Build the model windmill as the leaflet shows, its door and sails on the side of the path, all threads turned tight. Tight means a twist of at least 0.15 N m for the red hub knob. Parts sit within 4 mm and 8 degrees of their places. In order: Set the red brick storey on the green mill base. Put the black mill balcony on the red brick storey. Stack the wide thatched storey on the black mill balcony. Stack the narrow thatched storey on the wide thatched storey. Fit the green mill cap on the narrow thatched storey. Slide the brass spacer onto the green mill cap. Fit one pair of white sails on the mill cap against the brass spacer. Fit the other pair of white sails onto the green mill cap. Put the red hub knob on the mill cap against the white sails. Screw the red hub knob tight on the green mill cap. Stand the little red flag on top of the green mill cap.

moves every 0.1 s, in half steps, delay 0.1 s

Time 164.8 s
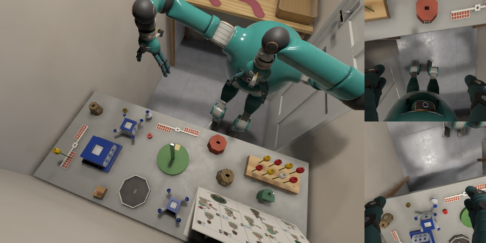C562 R470645395500600500586500449126t500425646i512574647m488574647e479616463 L568643363500600500414501551126t500575645i512426647m488426647e633601330

hold
L496502501501502501500
L480508511507506504500
L451520527517514509500
L421532541528522515500
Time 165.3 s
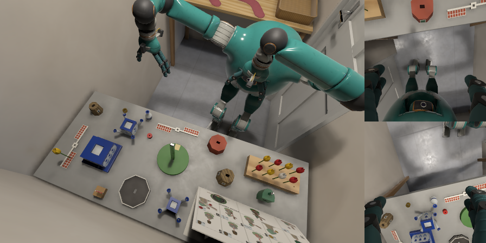C562 R470645395500600500586501450126t500425646i512574647m488574647e479616463 L561646367496600509418492557126t500575645i512426647m488426647e629604329

L396540559539530524500
L379542572547532533500
L368540582551530540500
L364534583554526546500
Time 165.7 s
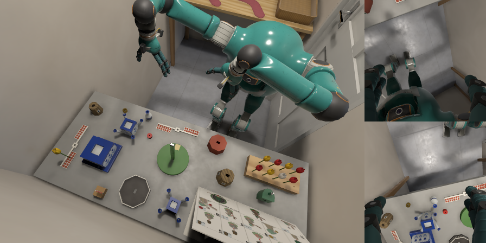C562 R470645395500600500586501449126t500425646i512574647m488574647e479616463 L534654384479587545440452564126t500575645i512426647m488426647e613621327

L367526577555520550500
L376518563552510547500
L392512548547502544500
L411508534538496538500
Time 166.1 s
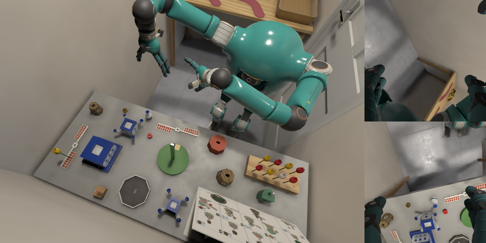C562 R470645395500600500586501449126t500425646i512574647m488574647e479616463 L510657397461558572464419546126t500575645i512426647m488426647e600645331

L433506519527492529500
L457504510518494519500
L481502504508496509500
L496502501503498503500
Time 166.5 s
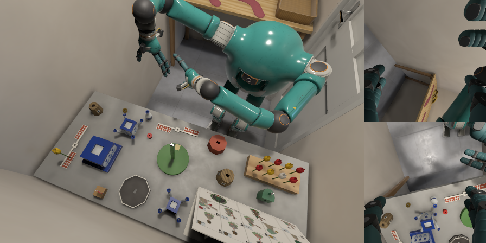C562 R470645395500600500586500450126t500425646i512574647m488574647e479616463 L500657399451540577475409532126t500575645i512426647m488426647e597655334

hold
L500500500
hold
R500496500 L500494500
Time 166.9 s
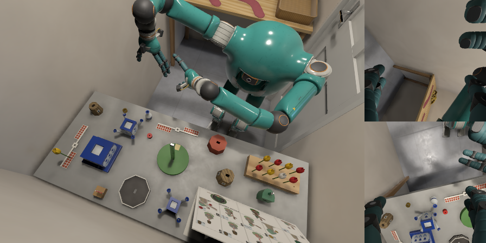C562 R470645395500600500586500450126t500425646i512574647m488574647e479616463 L500657400451540577476408532126t500575645i512426647m488426647e597655334

R501484501e496498496 L501484501e500486503
R501470501e493490496 L501472501e501474507
R500460500499500501500e496474498 L501460501499500501500e501462510
R500450500e499464496 L501450501e501454510
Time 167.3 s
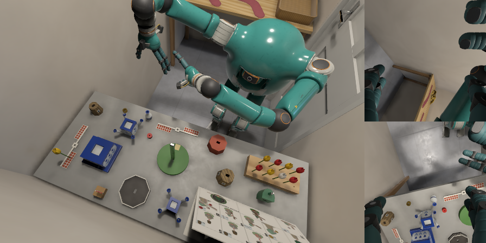C562 R470638395499600500586501450126t500425646i512574647m488574647e478613462 L500649400451540577476408532126t500575645i512426647m488426647e597650335

R501438501e500462492 L500440500e500448511
R501444501500500500500e500464494 L500446500e501450513
R501452501e503458500 L500452500e504452513
R501456501499500501500e506456503 L501456501497500500500e505452514
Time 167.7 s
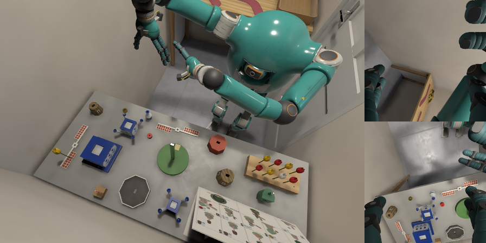C562 R470625396499600499586501449126t500425646i512574647m488574647e478604461 L500637400451540577476409533126t500575645i512426647m488426647e598639337

R501456501e506456503 L501456501e504452516
R500456503e504458502 L500458500e507454516
R500458500e506458500 L500458500e506454519
R500458500e506458500 L501460501e506454521
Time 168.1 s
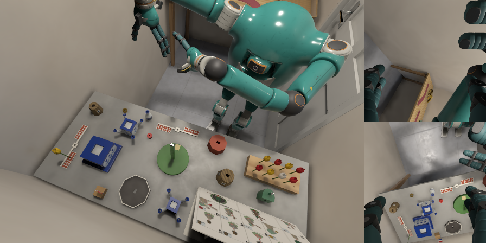C562 R470616396499600499586501450126t500425646i512574647m488574647e479594462 L500628400451541576476409534126t500575645i512426647m488426647e599628341

R500460500e507458502 L501462501e509452524
R500460500e508458500 L500462500e509452530
R499466499e511462498 L499466499e509454536
R497478497501500499500e513466499 L499476499501500499500e507460540
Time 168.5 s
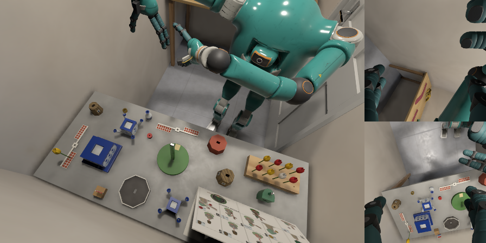C562 R470608396499600499586501449126t500425646i512574647m488574647e482585462 L500620400451541576476409534126t500575645i512426647m488426647e600617348

R497494494e513474496 L497492497504500499500e506474538
R496508493504500499500 L497506494e501496521
L497508494501500499500
L497504497
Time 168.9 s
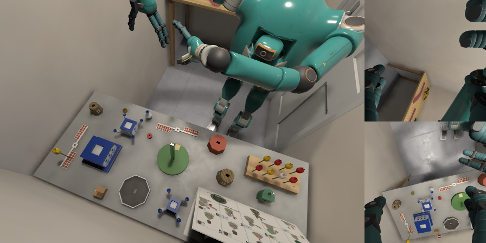C562 R469609395500600502586501450126t500425646i512574647m488574647e483583460 L500621399451540578475408531126t500575645i512426647m488426647e601616353

hold
hold
hold
R500498500 B502497504
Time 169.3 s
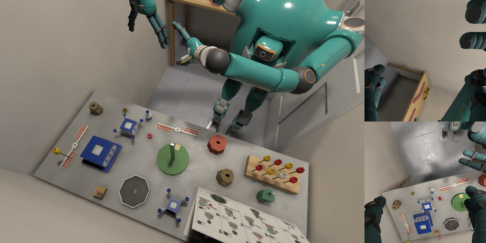C562 R470608395500600501586501450126t500425646i512574647m488574647e483582460 L500620400451540578476408532126t500575645i512426647m488426647e601615353

L500498500 B505492510
B508487516
B511482522
B514477528
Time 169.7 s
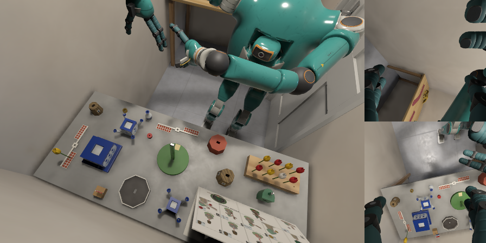C562 R466608388500600501589501454126t500425646i512574647m488574647e476582454 L496620394448540575474408531126t500575645i512426647m488426647e599615352

B517473532
B519470536
B521468540
B523466542
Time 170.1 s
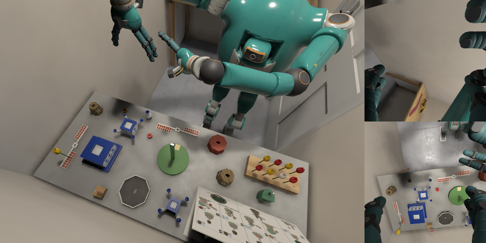C562 R456608369500600501594501465126t500425646i512574647m488574647e461582438 L485620379439540568471408527126t500575645i512426647m488426647e594615350

B523465543
B523465544
B523465544
B522467542
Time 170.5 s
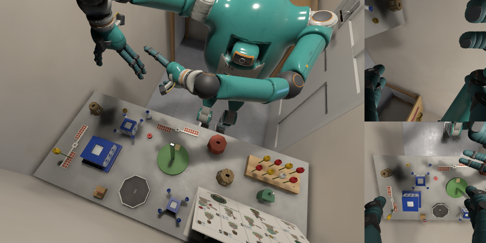C562 R449608347499600501598501478126t500425646i512574647m488574647e444582416 L477620360430540559467408523126t500575645i512426647m488426647e588615346

B521469539
B519471536
B517474532
B514478528
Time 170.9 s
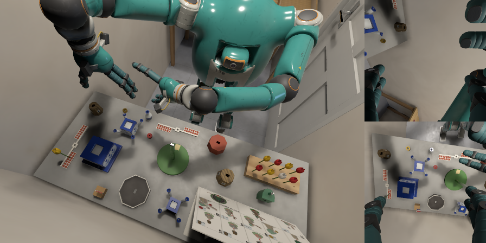C562 R446608331499600501599501487126t500425646i512574647m488574647e433582396 L472620346425540552465408520126t500575645i512426647m488426647e583615343

B511482522
B508487516
B505492509
hold
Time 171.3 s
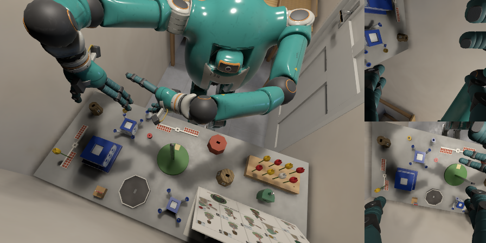C562 R445608321499600501600501493126t500425646i512574647m488574647e428582386 L470620339422540548464408518126t500575645i512426647m488426647e581615341

hold
hold
hold
L497496503503500500500
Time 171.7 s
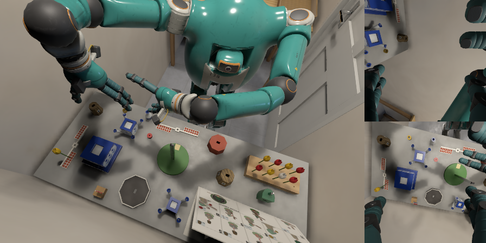C562 R445608322499600501600501492126t500425646i512574647m488574647e429582386 L470619339422540548464408518126t500575645i512426647m488426647e581615341

L493486510507498502500e503494497
L491476519510496505500e507486496
L488468525515494505500e510482496
L488462531520492504500e512478495
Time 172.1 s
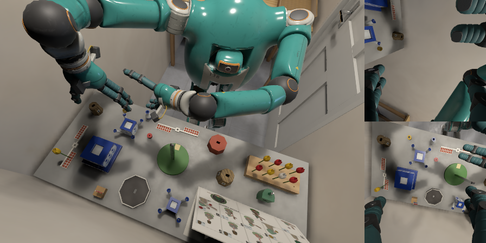C562 R445608322499600500600501492126t500425646i512574647m488574647e428582386 L468614343420534549466406510126t500575645i512426647m488426647e582612341

L486464535527490502500e513476493
L486460538533488500500e516472493
L487464539538486497500e519468494
L492472538544484495500e520466495
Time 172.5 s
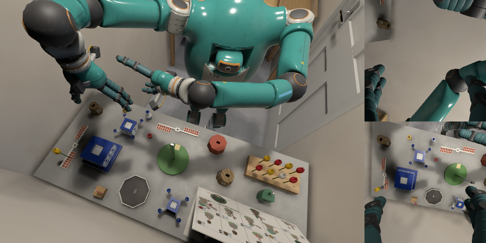C562 R445608322499600501600501492126t500425646i512574647m488574647e428582386 L465606352415521548465408479126t500575645i512426647m488426647e586606339

L493480531551480491500e523460495
L495494521556474484500e524458497
L500516506559468478500e527458497
L507528493562462475500e528454498
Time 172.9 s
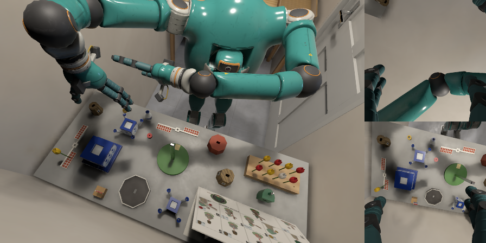C562 R445608322499600501600501492126t500425646i512574647m488574647e428582386 L464605356409515539463427442126t500575645i512426647m488426647e591597338

L516550477565456470500e528454501
L528570463564450466500
L544586451561442463500
L564602440558436460500
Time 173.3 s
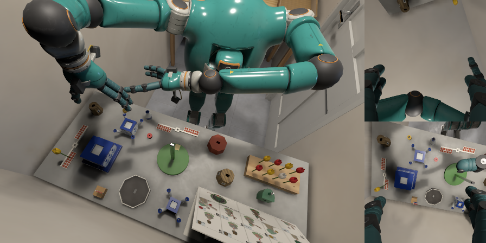C562 R445608322499600501600501492126t500425646i512574647m488574647e428582386 L470620347404526512481473405126t500575645i512426647m488426647e598588339

L586610434554432458500e529450511
L606614434548428458500e531454512
L625612441543428458500e528456512
L640602451537428457500e526456514
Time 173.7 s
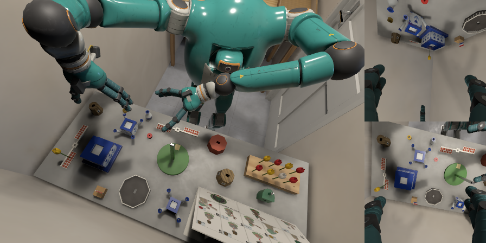C562 R445608322499600501600501492126t500425646i512574647m488574647e428582386 L497649331424560476538511408126t500575645i512426647m488426647e605578341

L650594462531430460500e522460515
L647576473524436461500e519462518
L639562485520444465500e516470515
L626548495515450469500e514474512
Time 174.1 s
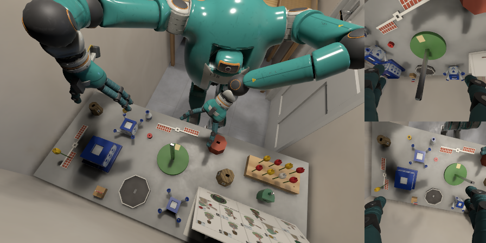C562 R445608322499600501600501492126t500425646i512574647m488574647e428582387 L530665326459582461578509438126t500575645i512426647m488426647e611572344

L609536500512458472500e511480509
L585520503508468479500e507482510
L559514505506478486500
L531508504503488492500
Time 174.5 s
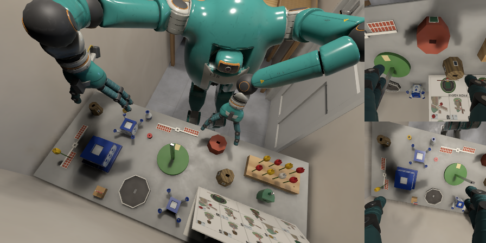C562 R445608322499600500600501492126t500425646i512574647m488574647e428582386 L546670326478589459590502456126t500575645i512426647m488426647e614568345

L510502502
L500500500
hold
hold
hold
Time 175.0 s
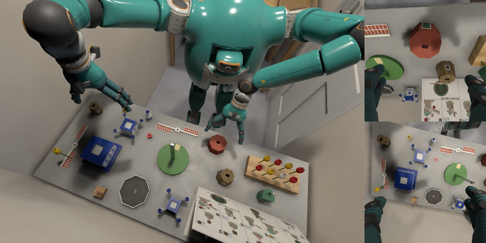C562 R445608322499600501600501492126t500425646i512574647m488574647e428582386 L548670327481589459591500458126t500575645i512426647m488426647e614568345

hold
L497500500
hold
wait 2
L500520500t500492500i500508500m500508500
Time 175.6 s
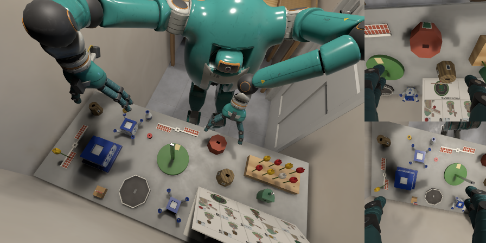C562 R445608322499600501600501492126t500425646i512574647m488574647e428582386 L548670327481589459591500458126t500575645i512426647m488426647e614568345

L500540500t500488500i500512500m500512500
L500550500t500489500i500511500m500511500
L500550500t500495500i500499500m500499500
L500546500t500493502i500505501m500505501
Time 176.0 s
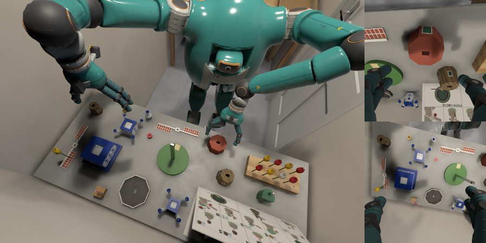C562 R445608322499600501600501492126t500425646i512574647m488574647e428582386 L548681327481589459591500458111t500563646i512435647m488435647e612577341

L500538500t500503500i500503500m500503500
L500522500t500500499i500503499m500503499
Lt500499498i500502499m500502499
Lt500491501i500505501m500505501
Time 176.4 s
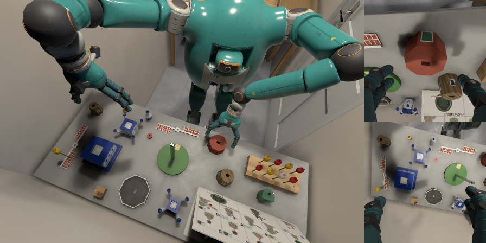C562 R445608322499600501600501492126t500425646i512574647m488574647e428582386 L548685327481589459591500458105t500562646i512440647m488440647e611581339

Lt500477502i500517502m500517502
L500502500t500498500i500503500m500503500
L500518500t500506499i500496499m500496499e492510497
L500534500t500512498
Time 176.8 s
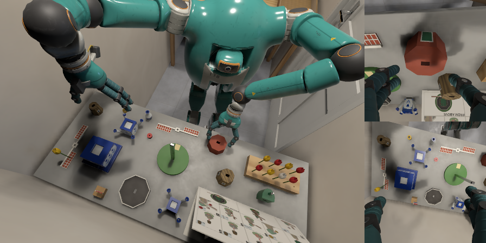C562 R445608322499600501600501492126t500425646i512574647m488574647e428582386 L548688326481589459591500458095t500556646i512445647m488445647e610582339

L499544501501502499500
L499546501
L499538501
L500528503
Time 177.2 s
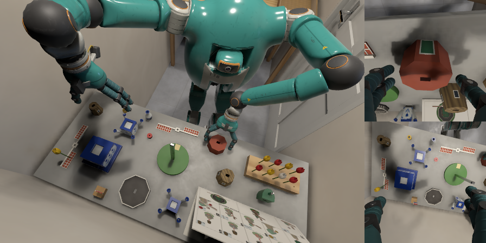C562 R445608322499600501600501492126t500425646i512574647m488574647e428582386 L547696327481590460590500457101t500560646i512441647m488441647e608590337

L500514500
L500504500
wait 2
Lt500494500i500504500m500504500
hold
Li500504500m500504500
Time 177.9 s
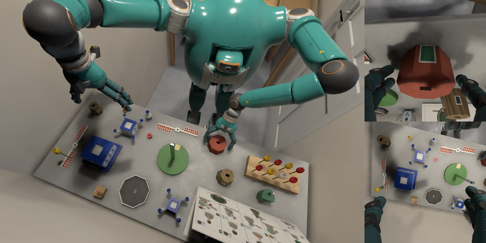C562 R445608322499600501600501492126t500425646i512574647m488574647e428582386 L547698327481589460590500457095t500556646i512444647m488444647e608592337

Li500505500m500505500
hold
Lt500499500i500505500m500505500
Lt500498500i500505500m500505500
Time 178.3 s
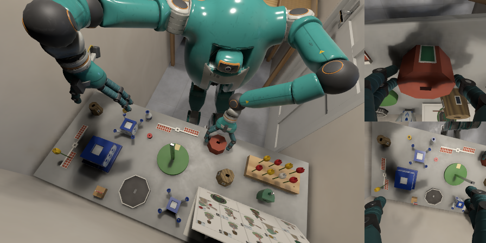C562 R445608322499600501600501492126t500425646i512574647m488574647e428582386 L547698327481589460590500457089t500554646i512448647m488448647e608592337

Lt500497500i500505500m500505500
Lt500497500i500505500m500505500
Lt500496500i500505500m500505500
Lt500496500i500505500m500505500
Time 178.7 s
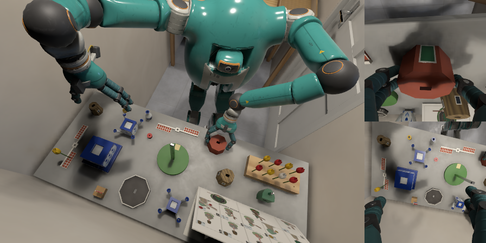C562 R445608322499600501600501492126t500425646i512574647m488574647e428582386 L547698327481589460590500457079t500550645i512454647m488454647e608592337

Lt500496500i500499500m500505500
Lt500498500i500502500m500502500
Lt500492500i500507500m500506500
Lt500486499i500512499m500511499
Lt500484499i500512499m500512499
L500492500t500482499i500514499m500514499
L500474500m500514499
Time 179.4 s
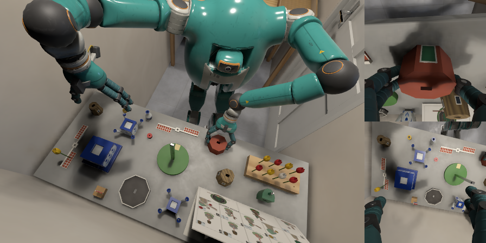C562 R445608322499600501600501492126t500425646i512574647m488574647e428582386 L547698327481589460590500457075t500548645i512456647m488456647e608591337

L493452501500498500500
L479436503500494500500e485444516
L456430508500490500500e462442521
L427428513499486501500e438450525
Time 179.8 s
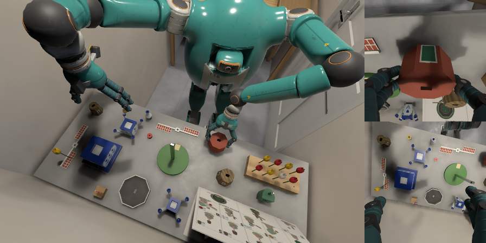C562 R445608322499600501600501492126t500425646i512574647m488574647e428582386 L543685328482589459592500461075t500548645i512456647m488457647e605581340

L413424510500488500500
L412416500500490500500
L424404486
L446396474
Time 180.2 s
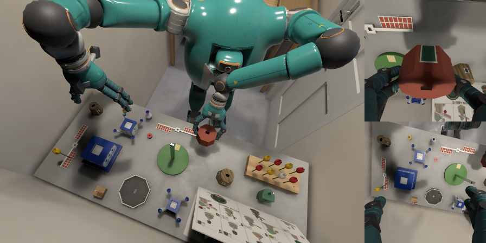C562 R445608322499600501600501492126t500425646i512574647m488574647e428582386 L524667328486589457595500468075t500548645i512456647m488457647e593571346

L466394466
L480400464
L490410466e514470515
L494422470e512474513
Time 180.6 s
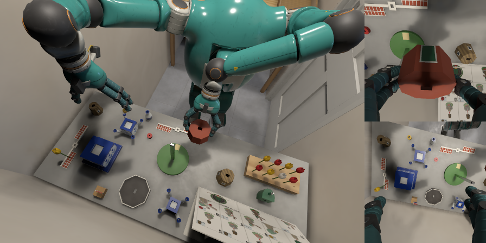C562 R445608322499600501600501492126t500425646i512574647m488574647e428582386 L519645320485589457595500467075t500548645i512456647m488457647e596564350

L497436476e511482509
L498446480e508488506
L498464486500498500500e503492506
L499484493
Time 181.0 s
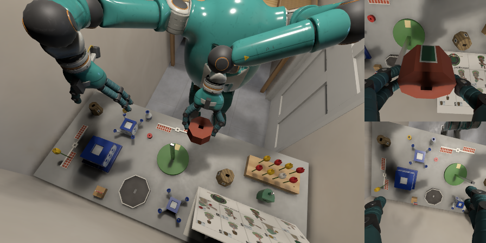C562 R445608322499600501600501492126t500425646i512574647m488574647e428582386 L518633316485589457595500468075t500548645i512456647m488457647e598561351

hold
hold
hold
hold
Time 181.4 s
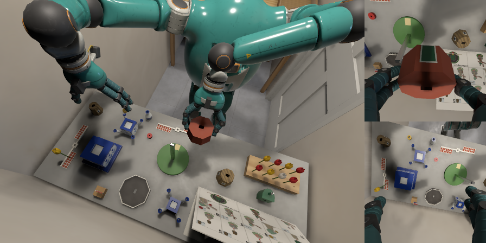C562 R445608322499600501600501492126t500425646i512574647m488574647e428582386 L518633316485589457595500468075t500548645i512456647m488457647e597561351

L483506497
L465514492
L450522487
L441524484
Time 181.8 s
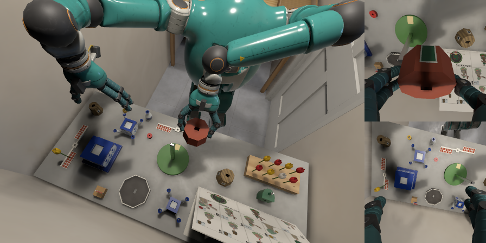C562 R445608322499600501600501492126t500425646i512574647m488574647e428582386 L510637313486589457595500468075t500548645i512456647m488457647e591565351

L440524485499502499500
L444524487
L451522488500500500500e447530508
L458516490e453526508
